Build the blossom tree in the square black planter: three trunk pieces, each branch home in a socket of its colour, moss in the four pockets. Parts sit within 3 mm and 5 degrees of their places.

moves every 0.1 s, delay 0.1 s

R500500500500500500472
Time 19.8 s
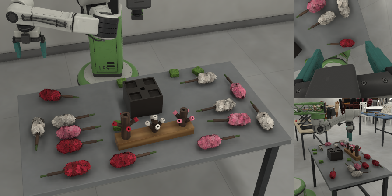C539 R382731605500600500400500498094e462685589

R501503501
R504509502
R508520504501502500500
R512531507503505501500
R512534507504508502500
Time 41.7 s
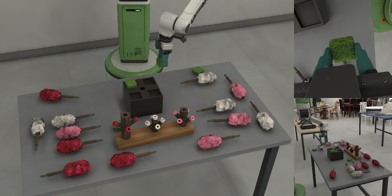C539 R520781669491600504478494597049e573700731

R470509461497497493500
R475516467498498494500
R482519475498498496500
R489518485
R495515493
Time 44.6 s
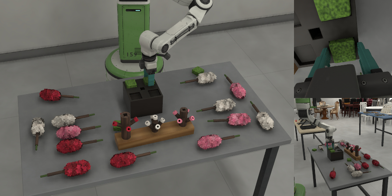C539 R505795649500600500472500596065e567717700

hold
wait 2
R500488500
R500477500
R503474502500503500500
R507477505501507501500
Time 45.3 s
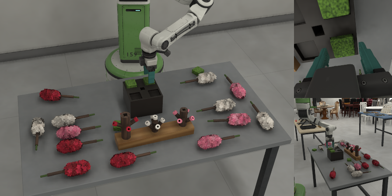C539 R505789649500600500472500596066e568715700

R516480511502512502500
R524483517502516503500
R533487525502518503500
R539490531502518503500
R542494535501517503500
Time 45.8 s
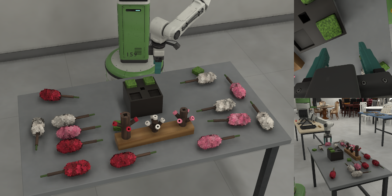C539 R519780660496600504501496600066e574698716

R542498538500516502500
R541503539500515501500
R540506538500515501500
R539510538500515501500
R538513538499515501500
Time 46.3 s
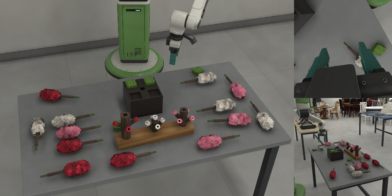C539 R540782679495600505528497596066e572684743

R538518537499515500500
R538521536499515500500
R536525533498516499500
R536528531498517499500e486512527
R534532527498518499500e485523525
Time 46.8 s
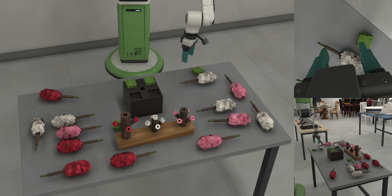C539 R558792696496600504551499586066e567682757

R532534523497518498500e488522518
R528534517497517497500e493521507
R524533513498514497500e497520500
R515528507
R507520503
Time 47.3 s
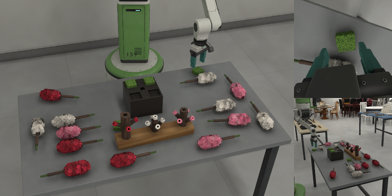C539 R573811706500600501573500569066e562694764

R502510500
R501503500500501500500
R500500500
R500499500500500500500
hold
R500503500
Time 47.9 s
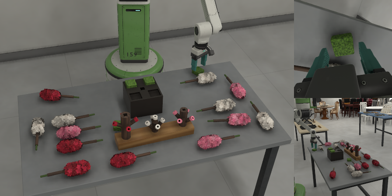C539 R573814706500600500573500568066e562696763

R500510500
R499514500500501500481
R499514500
R500509500
R500504500
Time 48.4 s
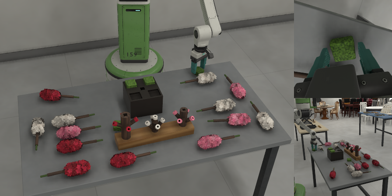C539 R573819706500600500574500567059e561700762

hold
hold
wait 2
R500490500
R500479500
R499469499
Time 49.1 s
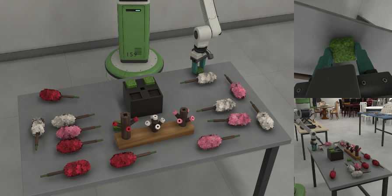C539 R573818706500600500574500567050e561700762

R497464496
R492462489500502500500
R486463482501503500500
R479467473501505500500
R474470467501506499500
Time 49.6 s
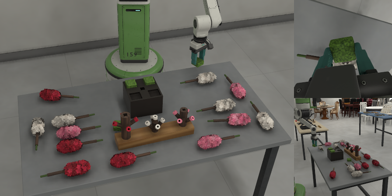C539 R570800702500600501575499566050e563687763

R471474463500506499500
R470477462500506500500
R469480461501506500500
R469482460501506500500
R468484459500506500500
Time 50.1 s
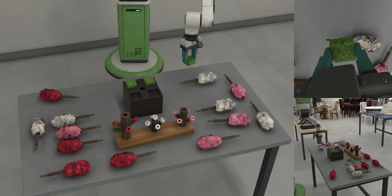C539 R555787683501600502582498557050e570682749

R468485459500507500500
R468487458500507501500
R467488458500507501500
R467490458500508501500
R466492458499509501500e499521453
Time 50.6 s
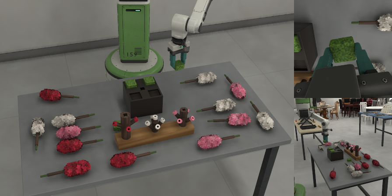C539 R539780662501600502588498547050e576684724

R467496458499511501500e496524454
R467500458499511501500e492521449
R467508458499510500500
R468515461499507500500
R472521467
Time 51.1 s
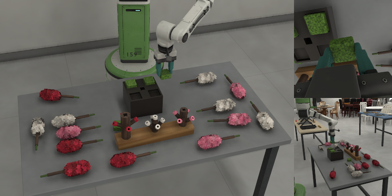C539 R521779640500600501595499531050e573694697

R477524474
R485522484
R493516492
R498508497
R499503499
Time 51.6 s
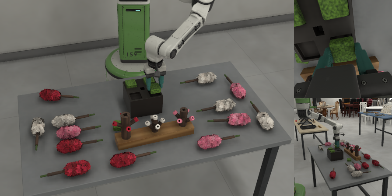C539 R511790628500600501596500528050e567703682

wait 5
R500499500
hold
hold
hold
R500501501507500497500
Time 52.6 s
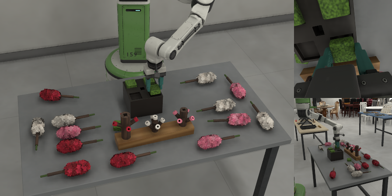C539 R511791627500600500596500528050e566704682

R500502500512500493500
R499502498510500494500
R499502498503500498500
R500504500496500503500
R501507501491500505500
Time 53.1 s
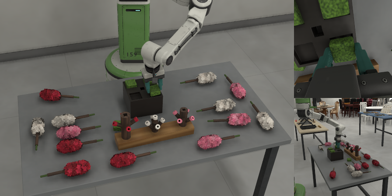C539 R511792627506599511596491527050e563703673

R501508502491500505500
R500508502494500504500
R499505501497500502500
hold
hold
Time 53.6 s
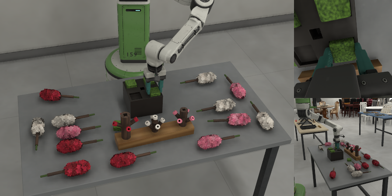C539 R511795628500600501596500528050e566707682

R500500500500500500516
hold
hold
hold
hold
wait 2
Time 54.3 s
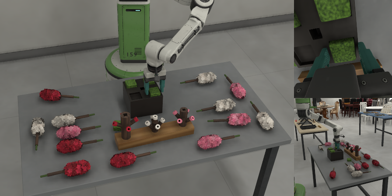C539 R511795628500600501596500528066e566707682

hold
R500488500
R500477500
R498473497500501500500
R493478493499502499500
R484482484498506498500
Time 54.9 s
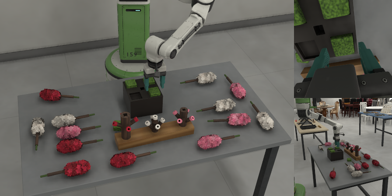C539 R511788627500600500596500528066e567703682

R474486475498510497500
R467492467498511497500
R462498463498510498500e471499453
R461506463498509499500
R461513465499509499500
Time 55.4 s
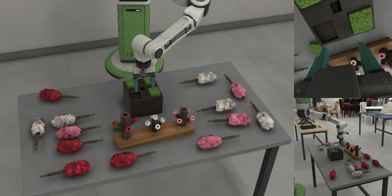C539 R498782614504600497599497513066e558700664

R462522469500509499500
R463529473500508500500
R466536479501506502500
R469541485502505503500
R476543490502504503500
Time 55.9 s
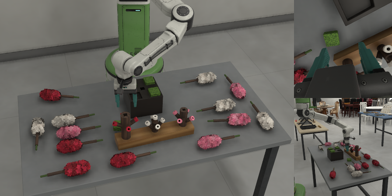C539 R478795598503600497600497498066e539709647

R483541493502503502500
R491532496e482517497
R496521499500500501500e491510499
R500510500
hold
